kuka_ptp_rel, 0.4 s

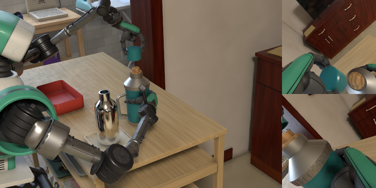R joints 58 22 -59 77 107 -20 25, 602 115 115, -15 97 -21, 99 16 1, 96, tips 15 -10 123, 21 106 124, 4 101 126, -12 101 122, -28 99 105. L joints 98 36 -57 86 63 -92 33, 618 157 309, 0 0 -100, -99 13 0, 52, tips 15 -14 124, 24 -82 126, 6 -81 125, -10 -41 57, -22 -42 51. Torso joints 208. Base. Camera -106 -1211 834, 43 79 -42, 86 -50 -6

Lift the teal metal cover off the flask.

R: PTP_REL {A1 -0.05, A2 0.05, A3 0.06, A4 0.05, A5 0.04, A6 -0.03, A7 -0.05}
R: GRIP(83.8)
L: PTP_REL {A1 -6.14, A2 5.75, A3 0.77, A4 -4.28, A5 -1.66, A6 7.18, A7 -6.11}
L: GRIP(37.9)
L: SET_ring({ring_x -0.9, ring_y -1.5, ring_z -1.3})
